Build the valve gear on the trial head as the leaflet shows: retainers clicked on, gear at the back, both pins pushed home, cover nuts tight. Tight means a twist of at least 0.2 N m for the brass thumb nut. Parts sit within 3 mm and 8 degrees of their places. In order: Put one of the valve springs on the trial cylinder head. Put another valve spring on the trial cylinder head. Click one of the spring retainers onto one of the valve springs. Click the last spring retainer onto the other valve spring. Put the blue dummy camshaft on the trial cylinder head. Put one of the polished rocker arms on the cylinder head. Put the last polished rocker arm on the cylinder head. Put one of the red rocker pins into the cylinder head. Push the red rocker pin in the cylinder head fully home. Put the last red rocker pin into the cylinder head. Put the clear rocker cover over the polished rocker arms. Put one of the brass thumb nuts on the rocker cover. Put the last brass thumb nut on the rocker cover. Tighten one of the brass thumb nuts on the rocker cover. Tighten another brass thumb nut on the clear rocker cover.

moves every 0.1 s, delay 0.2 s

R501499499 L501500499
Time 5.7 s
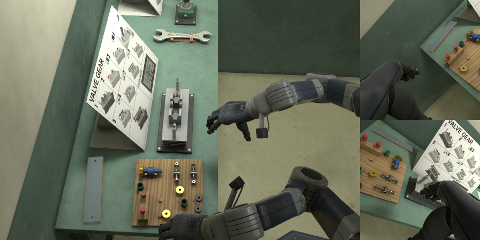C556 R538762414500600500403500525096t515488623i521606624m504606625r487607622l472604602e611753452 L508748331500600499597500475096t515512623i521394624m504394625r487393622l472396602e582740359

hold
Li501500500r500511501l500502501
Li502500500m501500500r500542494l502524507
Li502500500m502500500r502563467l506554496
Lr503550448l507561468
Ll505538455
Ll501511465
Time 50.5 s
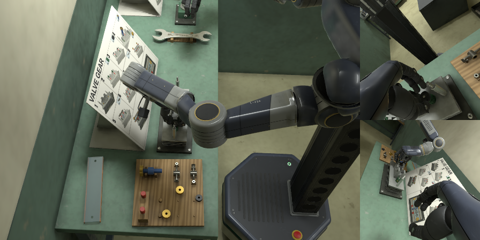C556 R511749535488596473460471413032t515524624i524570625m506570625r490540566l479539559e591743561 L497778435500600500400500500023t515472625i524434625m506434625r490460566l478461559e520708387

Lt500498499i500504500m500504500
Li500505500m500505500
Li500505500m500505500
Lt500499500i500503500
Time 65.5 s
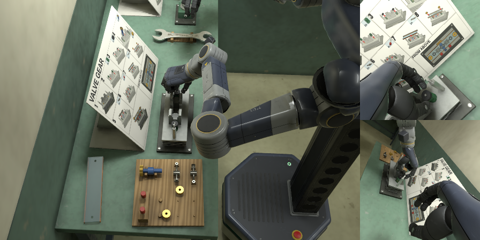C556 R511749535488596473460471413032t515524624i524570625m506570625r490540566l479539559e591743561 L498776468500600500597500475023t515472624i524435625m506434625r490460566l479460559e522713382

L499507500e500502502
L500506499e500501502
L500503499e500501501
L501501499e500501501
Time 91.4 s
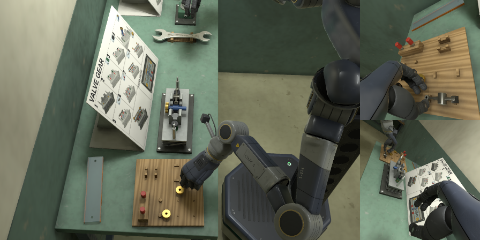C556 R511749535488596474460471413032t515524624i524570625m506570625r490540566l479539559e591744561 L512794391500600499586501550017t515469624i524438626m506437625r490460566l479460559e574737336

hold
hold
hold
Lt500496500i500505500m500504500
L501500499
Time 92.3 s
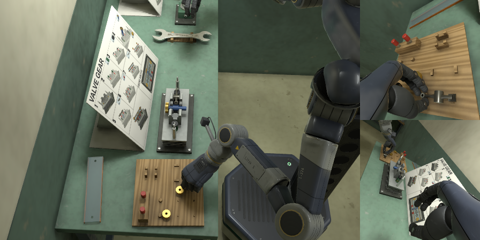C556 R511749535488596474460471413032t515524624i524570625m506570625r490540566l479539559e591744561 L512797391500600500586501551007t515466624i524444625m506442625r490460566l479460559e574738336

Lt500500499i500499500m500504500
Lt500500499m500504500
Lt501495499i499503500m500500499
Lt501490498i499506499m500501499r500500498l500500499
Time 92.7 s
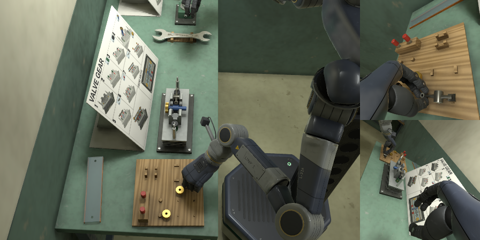C556 R511749535488596474460471413032t515524624i524570625m506570625r490540566l479539559e590744561 L512797391500600499586501551005t515466624i524445625m506447625r490460566l479460559e574738336

Li499505499r500500497l500500497
Li499505498m500502499r500500497
Lt501491498m500504498r500500497l501500498
Lt501490497i498506498r500500497l501499498
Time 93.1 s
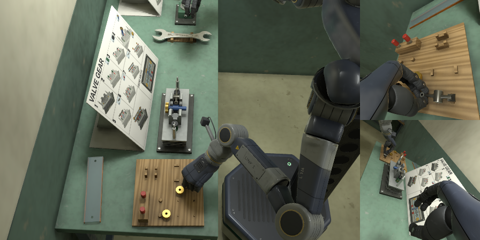C556 R511749535488596474460471413032t515524624i524570625m506570625r490540566l479539559e590744561 L512797391500600499586501551001t515463624i524446626m506446625r490460564l479460557e574738336

Lt501489497m500504498r500500497l501499498
Lt501489496i498507497r500500497l500500498
Lr500500497l500500498
L501497499l500500498
L501491500e496495499
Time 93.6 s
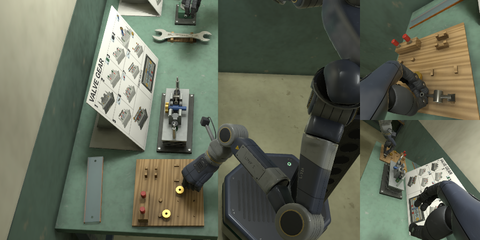C556 R511749535488596474460471413032t515524624i524570625m506570625r490540566l479539559e590744561 L512797391500600500586501550000t515462624i524447626m506447625r490460561l479460554e574738336

L500482501t501493498i499505498m500503499r500499498l500499498e493493498
L500471503e491494499
L497464512r500499499e482497505
L493463524500501501500r500498499e469500515
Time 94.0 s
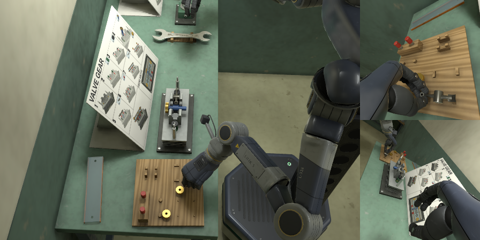C556 R511749535488596474460471413032t515524624i524570625m506570625r490540566l479539559e590744561 L512791391500600499586501551000t515462624i524447626m506447625r490460558l478459552e572735335

L491463531e461501522
L491463533500501501500e458499526
L490464534500501501500t502490497i498505498r499499499e457496530
L490467535500501502500t502489496i498506498e458493533
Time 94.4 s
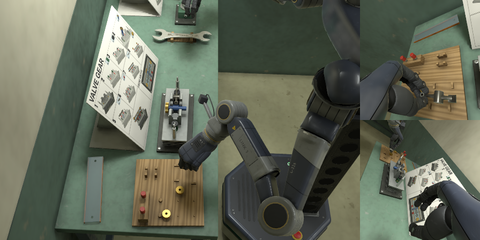C556 R511749535488596474460471413032t515524624i524570625m506570625r490540566l479539559e591743561 L508774402498600500587502550001t515462624i524447625m507447625r490458556l478459551e556735344

L489473538500502502500m499504498e461491537
L487481543e464491541
L486494544501501502500i498507497e472494541
L487509542501501502500e481500536
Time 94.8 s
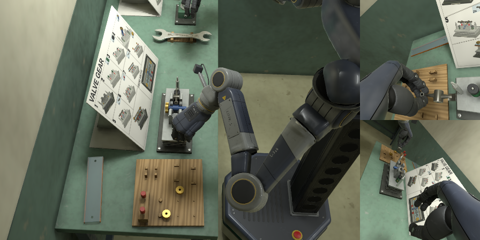C556 R511749535488596474460471413032t515524624i524570625m506570625r490540566l479539559e591744561 L503762416496600499588504548000t515462624i524446626m506447625r490457556l478459551e542733355

L491517531500502502500
L496520515
L500516503
L502507499501500501500
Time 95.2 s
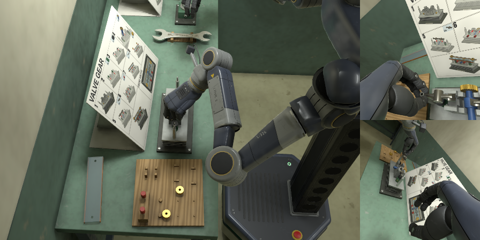C556 R511749535488596473460471413032t515524624i524570625m506570625r490540566l479539559e591744561 L497764434495600499588505546000t515462624i524447625m506447624r490457556l478459551e532732371

hold
hold
Lm500502499
L501502499500501501500
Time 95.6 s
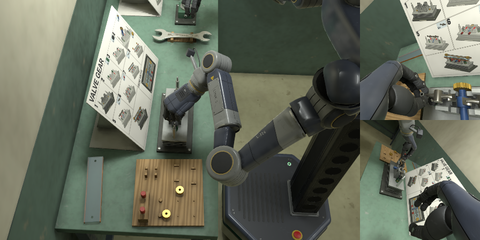C556 R511749535488596474460471413032t515524624i524570625m506570625r490540566l479539559e591744561 L496769435493600500589506546000t515461624i524447625m506447624r490457556l478459551e533734372

L501507498501502503500
L501509498501502503500
L501508498
L501508499
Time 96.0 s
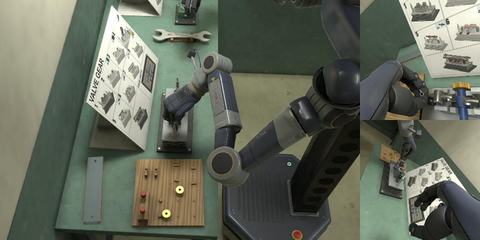C556 R511749535488596473460471413032t515524624i524570625m506570625r490540566l479539559e591744561 L496771435491600500589508544000t515461624i524447625m506447624r490457556l478459551e534735370

L501508500
L501508500t502491498e501500499
L500509500500501500500t502490497m500504498
L500507500i498507497
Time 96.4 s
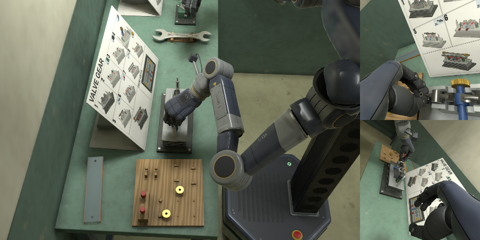C556 R511748535488596474460471413032t515524624i524570625m506570625r490540566l479539559e591743561 L496774435490600500589509544000t514461624i524447625m506446625r490457556l478459551e535736369

Lt502491497
Lt502490497
hold
hold
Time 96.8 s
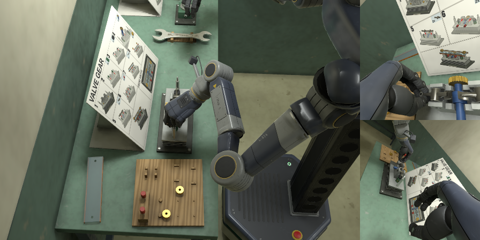C556 R511749535488596474460471413032t515524624i524570625m506570625r490540566l479539559e591743561 L496776435490600501590509543000t514461624i524447625m506446625r490457556l478459551e536736369

Lt501495499i499504499m500502499
Lt500499500i500500501m500501500
Lt500502500i500499500m500498500
Lt500503500i500497500m500497500
Lt500504500i500495500m500496500
Lt501506500i500492500m500494500r500501502l500501502
Lt501507500m500494500r501503504l501503503
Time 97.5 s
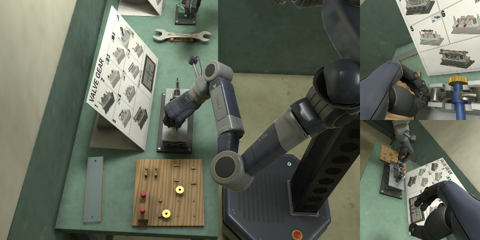C556 R511749535488596473460471413032t515524624i524570625m506570625r490540566l479539559e591743561 L496776435490600500590509543006t514464624i524443626m506443625r490457556l478459551e536737369

Lt501506500i500497499m500496500r500502507l501502505
Lt500501500
Lr500500505l500500502
Lr500500505l500500502
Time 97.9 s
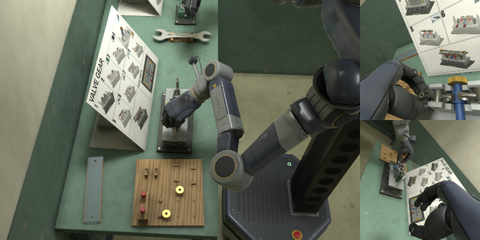C556 R511749535488596474460471413032t515524624i524570625m506570625r490540566l479539559e591743561 L496776435490600500590509543018t515470624i524438625m506437625r490460561l479461555e536736369

Lr500500506
Lr500499506
Ll501500502
hold
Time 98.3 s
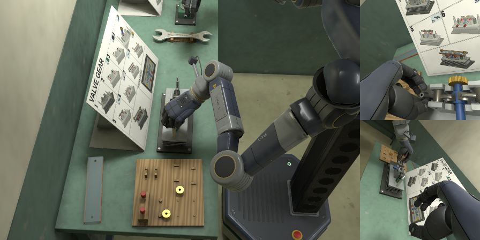C556 R511749535488596474460471413032t515524624i524570625m506570625r490540566l479539559e591743561 L496776435490600500590509543017t515469624i524438625m506437625r490460567l478461558e536736369

L501494499
L501483499
L500473497500506500500t500503500i499497500m501497500r500500499
L499469493499516499500r500500498e498481480
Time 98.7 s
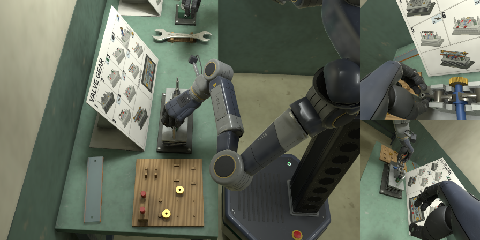C556 R511749535488596473460471413032t515524624i524570625m506570625r490540566l479539559e591743561 L496774435490600500590509543017t515469624i524438625m506437625r490459570l479461559e535736369

L493474481499523499500e509479460
L487487466499527499500r500500498e527483443
L483499456499530498500r500500498e542487437
L482507452499532498500e549486443
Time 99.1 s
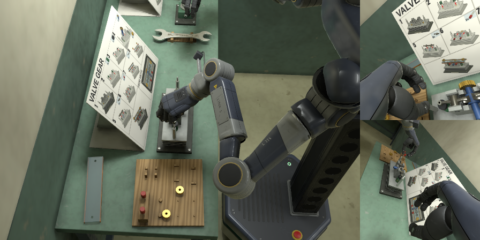C556 R511749535488596473460471413032t515524624i524570625m506570625r490540566l479539559e591744561 L493763427492600501599508513022t515472624i523435625m507434625r490459568l479461559e540727354

L482511453499531499500e547485454
L483512456500530499500e537478466
L483513459500528499500r500500499e524474477
L483512461499525499500
